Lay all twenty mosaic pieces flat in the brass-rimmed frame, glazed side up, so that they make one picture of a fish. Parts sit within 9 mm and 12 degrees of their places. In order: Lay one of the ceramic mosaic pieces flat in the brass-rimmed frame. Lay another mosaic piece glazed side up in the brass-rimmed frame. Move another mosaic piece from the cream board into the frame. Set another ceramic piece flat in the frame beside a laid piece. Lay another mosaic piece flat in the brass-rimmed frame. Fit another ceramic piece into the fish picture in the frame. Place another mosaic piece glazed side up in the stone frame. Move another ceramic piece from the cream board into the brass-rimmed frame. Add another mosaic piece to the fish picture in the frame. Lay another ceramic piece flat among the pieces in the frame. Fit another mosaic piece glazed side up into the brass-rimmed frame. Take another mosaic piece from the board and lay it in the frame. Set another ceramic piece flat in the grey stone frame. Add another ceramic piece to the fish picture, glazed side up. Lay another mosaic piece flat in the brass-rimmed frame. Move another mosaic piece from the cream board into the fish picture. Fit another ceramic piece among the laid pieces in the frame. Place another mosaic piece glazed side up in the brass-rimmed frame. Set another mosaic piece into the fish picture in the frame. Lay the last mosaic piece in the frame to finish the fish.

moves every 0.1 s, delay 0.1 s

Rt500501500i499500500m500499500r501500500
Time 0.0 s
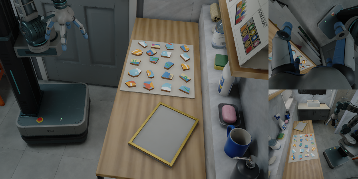C545 R419692534500600500495500600160t500407658i593500658m500593658r407500658e360636573

Rt500504500i500500499m500500499r500500499
Rt500505500i485500505m500485505r515500505
Rt500506501
Rt500508500i485500504m500485504r515500504
Rt500509500i485500503m500485503r515500503
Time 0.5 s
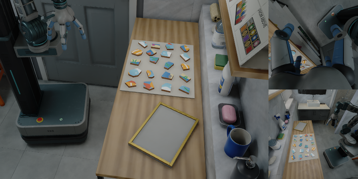C545 R419692534500600500495500600149t500413658i581500662m500581662r419500662e360636573

Rt500509500i485500503m500485503r515500503
Rt500510500i485500502m500485502r515500502
Rt500510500m500485502
Ri493500500m500485501r507500500
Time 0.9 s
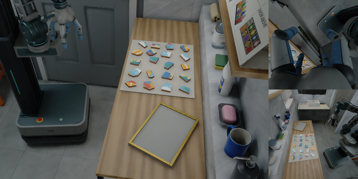C545 R419692534500600500495500600118t500426658i564500665m500564665r436500665e360636573

Rt500504499i495500499m500485500r505500499
Ri495500499m500485499r505500499
Ri495500499m500485499r505500499
Ri495500499m500485498r505500499
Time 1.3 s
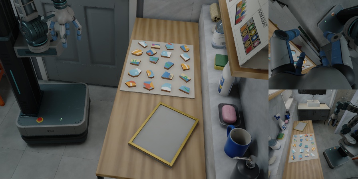C545 R419692534500600500495500600095t500432657i557500664m500546665r443500664e360636573

Ri495500499m500485497r505500499 B500500497
Ri495500499m500485497r505500499 B500500490
Ri495500499m500486496r505500499 B500500480
Ri495500498m500486495r505500498 B500500470
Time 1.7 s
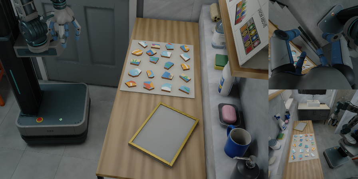C545 R418692533500600500496500600077t500432657i551500663m500528662r449500663e360636573

Ri496500498m500486494r504500498 B500500461
Ri496500498m500486494r504500498 B500500452
R499500499i495500498m500487493r505500498 B500500444
Ri495500498m500487493r505500498 B500500438
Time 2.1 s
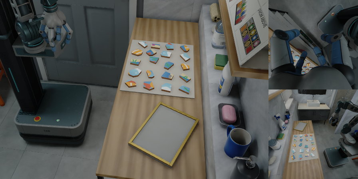C545 R408692525500600500509500600060t500432657i546500660m500511655r454500660e356636572

Ri495500498m500488492r505500498 B500500432
Ri496500498m500488492r504500498 B500500427
Rm500488491 B500500423
Ri498500499m500489491r502500499 B500500421
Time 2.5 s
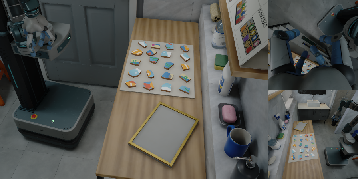C545 R390692514500600500530500595045t500432657i540500658m500496646r460500658e349635571

Rm500489491 B500500419
Rm500490490 B500500419
Rm500491490 B500500419
Rm500494492 B500500422
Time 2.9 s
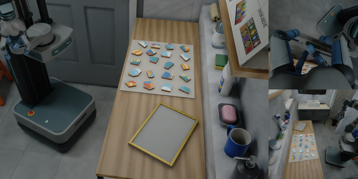C545 R366692507500600500552500586032t500432657i539500657m500484635r461500657e341635573

Rm500496493 B500500425
Rm500497494 B500500430
Rm500498494 B500500435
Rm500498495 B500500442
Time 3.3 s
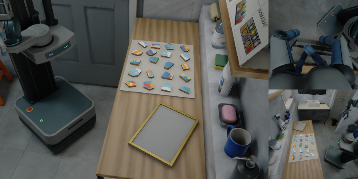C545 R344692506500600500569500572027t500432657i539500657m500478626r461500657e333635576

Rm500499495 B500500450
Rm500499495 B500500459
Rm500499495 B500500468
R501500500m500499495 B500500477
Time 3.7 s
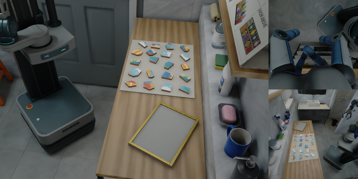C545 R330692508500600500579500561025t500432657i539500657m500477620r461500657e329635579

Rm500499495 B500500486
R501499500m500499495 B501500495
Rm500500495 B508500500
Rm500500495 B520500501
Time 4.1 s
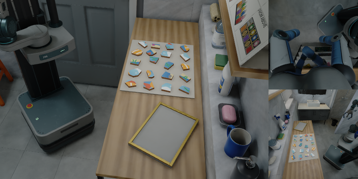C545 R327692509500600500581500558024t500432657i539500657m500476614r461500657e327635580

Rm500500495 B533500501
Rm500500495 B544500500
Rm500500495 B552500500
Rm500500495 B558500500
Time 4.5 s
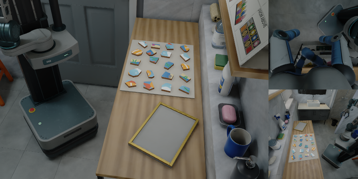C545 R336692496500600500581500558024t500432657i539500657m500476608r461500657e335636569

Rm500500495 B563500500
Rm500500495 B564500500
Rm500501495 B563500499
Rm500501495 B559500499
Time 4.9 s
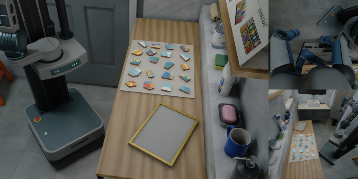C545 R352692474500600500581500558025t500432657i539500657m500476602r461500657e350635547

B552500500
B543500500
B532500500
B521500500
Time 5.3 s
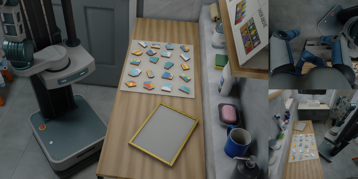C545 R364692456500600500581500558025t500432657i539500657m500477598r461500657e364635529

hold
B503500506
B503500516
B506500529
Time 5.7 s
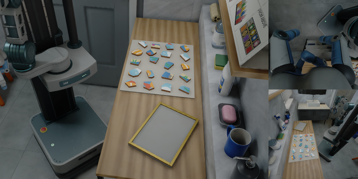C545 R367691453500600500581500559025t500432657i539500657m500477598r461500657e367635524

R502501499 B509500541
R501500500 B512501550
B514501559
B515501565
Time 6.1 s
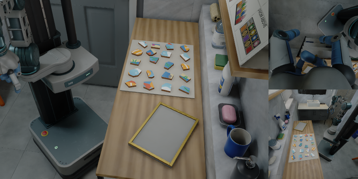C545 R383692448500600500572500569025t500432657i539500657m500477598r461500657e373636519

B516501571
R501499500 B518501575
B519501578
B518501578
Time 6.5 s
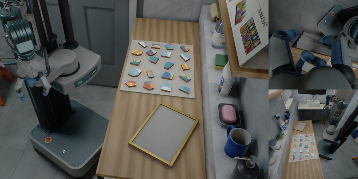C545 R411692443500600500556500583025t500432657i539500657m500477598r461500657e385635510

R500500501 B518502578
B517501574
B516501569
B515501562
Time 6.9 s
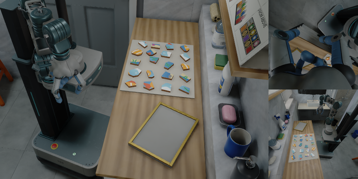C545 R440692445500600500535500594025t500432657i539500657m500477598r461500657e399636504

R499500500 B513501556
B511501545
B509501535
R499500500 B506501524
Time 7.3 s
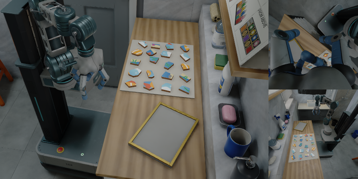C545 R460692450500600500520500598025t500432657i539500657m500477598r461500657e411636502

B503500513
R498500499
hold
hold
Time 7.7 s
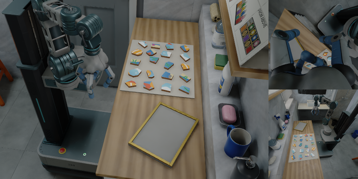C545 R463692451500600500517500599025t500432657i539500657m500477598r461500657e414636502

hold
Rt500514500
Rt500518501
Rt500507504
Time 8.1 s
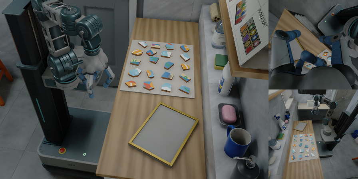C545 R463692451500600500517500599018t500440657i539500657m500477598r461500657e414635502

Rt500513501
Rt500524495
Rt500525494
Rt500523492
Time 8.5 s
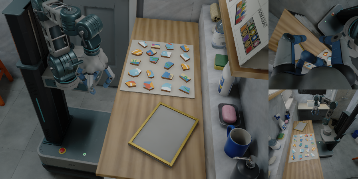C545 R463692451500600500517500599000t500463657i539500657m500477598r461500657e414635502

Rt500519493
Rt500517494
Rt500515495
Rt500514494
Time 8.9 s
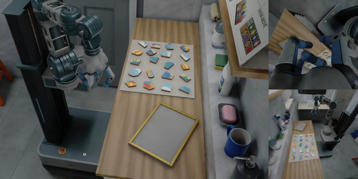C545 R463692451500600500517500599000t500487648i539500657m500477598r461500657e414635502

Rt500514493
Rt500514492
R502501502500499500500t500513492e504501504
R506503505500498500500t500512492e509503510
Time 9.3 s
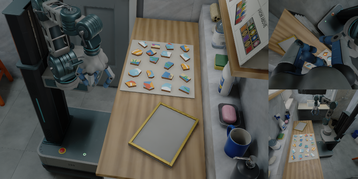C545 R463692451500600500517500599000t500505640i539500657m500477598r461500657e414635502

R516508512500494500500t500512491e517506518
R524513519500491500500t500512491e517507517
R535518529500487500500t500511490e512505509
R544524538500483500500t500511490m500498501e509502499
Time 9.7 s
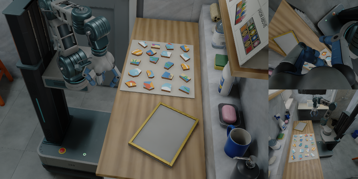C545 R471696457500600500507500600000t500517632i539500657m500479597r461500657e420637508

R552530544500480500500t500511489e513500493
R556533547500478500500m500497501
R555533549500478500500m500496500
R554533550500478499500m500496500
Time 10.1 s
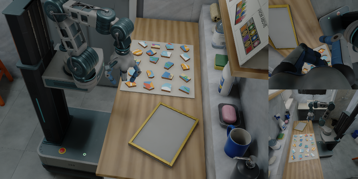C545 R493709475499600500478500597000t500521629i539500657m500481596r461500657e426638505

R553533552500478499500m500496500
R551533553501478499500
R550533554501478499500m500496499
R550532555501478499500
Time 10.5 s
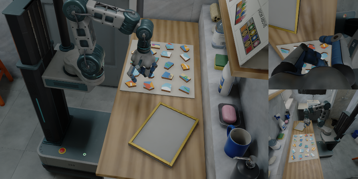C545 R515723497499600500448500585000t500521628i539500657m500482596r461500657e444635503

R549533556500478499500
R547533557501478499500
R544531556501479499500
R541529553501481498500
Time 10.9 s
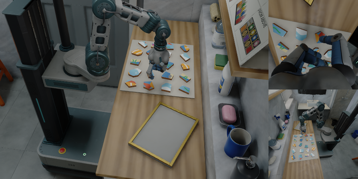C545 R535737520498600500424499565000t500522628i539500657m500482595r461500657e470636509

R535525545501484498500
R527520535501487499500
R519513523501491499500
R511508514501495499500
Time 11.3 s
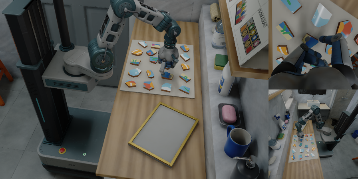C545 R548746537499600500411499546000t500522628i539500657m500482595r461500657e489641520

R505504507500498499500
R503501503500499499500
hold
hold
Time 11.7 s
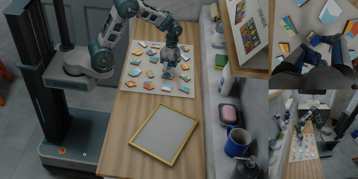C545 R550748540500600500410500543000t500522628i539500657m500482595r461500657e493643523

hold
hold
hold
R500500499
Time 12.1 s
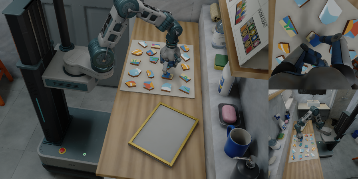C545 R550748540500600500410500543000t500522628i539500657m500482595r461500657e493643523

R500499498
R500498496
R499497494
R499498493
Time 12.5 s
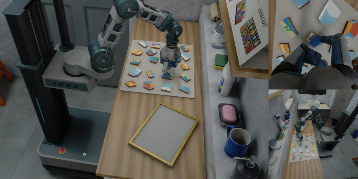C545 R550747539500600500410500543000t500522628i539500657m500482595r461500657e492642522

R499500493
R500502494
R500503496
R500503498
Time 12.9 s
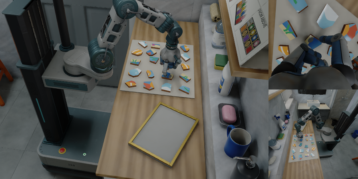C545 R550747536500600500410500543000t500522628i539500657m500482595r461500657e492642521

hold
hold
hold
hold
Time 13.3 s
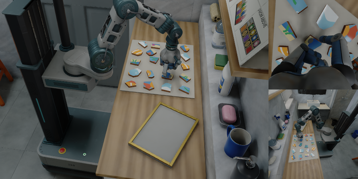C545 R550748536500600500410500543000t500522628i539500657m500482595r461500657e492642521

hold
hold
R500501500
R501504500
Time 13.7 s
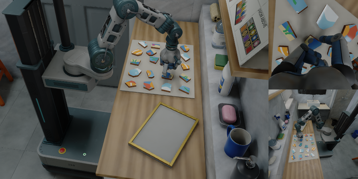C545 R550748536500600500410500543000t500522627i539500657m500482595r461500657e492642521

R501506500
R500506500
R500505500
R500505500
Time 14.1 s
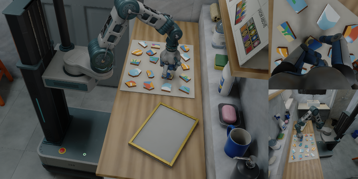C545 R550750536500600500410500543000t500522627i539500657m500482595r461500657e493643521

R500506500
R500506500
R500505500
R500504500
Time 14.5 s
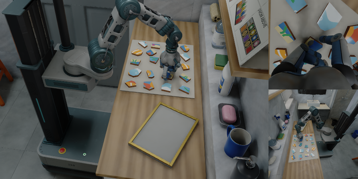C545 R550753536500600500410500543000t500522627i539500657m500482595r461500657e494644521

hold
R500502500
R500502500
R500503500
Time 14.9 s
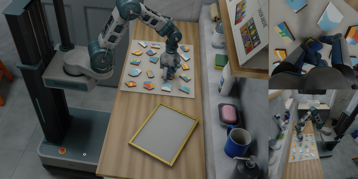C545 R550754536500600500410500543000t500522627i539500657m500482595r461500657e495644522

hold
R499502500
R499502500
R500503500
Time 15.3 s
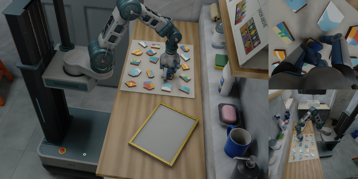C545 R550755536500600500410500543000t500522627i539500657m500482595r461500657e496644522

hold
R500500500
hold
hold
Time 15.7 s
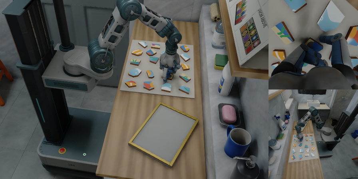C545 R550755536500600500410500543000t500522627i539500657m500482595r461500657e496645522

hold
hold
hold
R500499500
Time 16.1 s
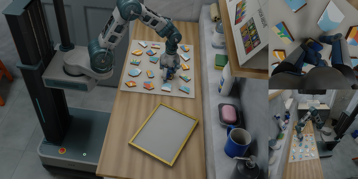C545 R550755536500600500410500543000t500522627i539500657m500482595r461500657e496645522

R500498500500499500500
hold
hold
hold
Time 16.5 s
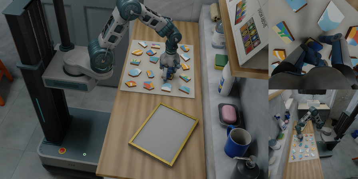C545 R550755536500600500410500543000t500522627i539500657m500482595r461500657e495644522

Ri493500501r507500501
hold
Ri492500500r508500500
Ri494500499r507500499
